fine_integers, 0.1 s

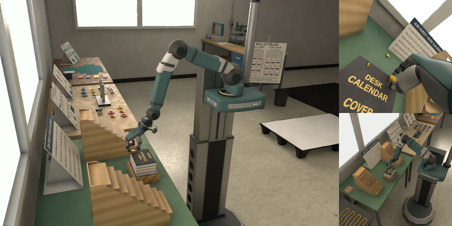R 30 -550 963, 0 0 -100, -8 -100 0, 10, tips 16 29 124, 16 64 126, 7 45 64. Base. Camera 1361 -819 1750, -87 31 -38, 33 94 2
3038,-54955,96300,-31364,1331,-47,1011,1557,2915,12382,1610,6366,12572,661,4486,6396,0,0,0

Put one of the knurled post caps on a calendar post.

3075,-54943,96330,-31352,1346,-25,1625,1157,2515,12382,1910,6766,12572,661,4493,6624,5,0,2
